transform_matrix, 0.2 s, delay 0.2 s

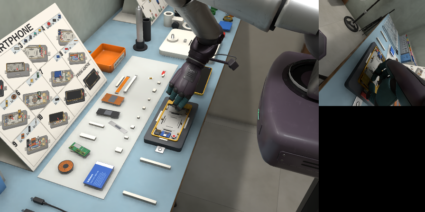R 380 -162 18, 33 1 -94, -1 100 0, 0, tips 17 37 105, 18 58 107, 7 44 65, -10 42 58, -21 41 53. Camera 189 556 674, 25 -71 -66, -94 -34 1
matrix: -0.944 -0.014 0.329 0.380 -0.013 1.000 0.006 -0.162 -0.329 0.001 -0.944 0.018; gripper: 0.000; thumb: 0.017 0.037 0.105; index: 0.018 0.058 0.107; middle: 0.007 0.044 0.065; ring: -0.010 0.042 0.058; little: -0.021 0.041 0.053

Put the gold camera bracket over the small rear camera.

matrix: -0.944 -0.014 0.329 0.380 -0.013 1.000 0.006 -0.163 -0.329 0.001 -0.944 0.018; gripper: 0.011; thumb: 0.017 0.028 0.106; index: 0.017 0.066 0.108; middle: 0.007 0.044 0.071; ring: -0.010 0.041 0.062; little: -0.022 0.040 0.058
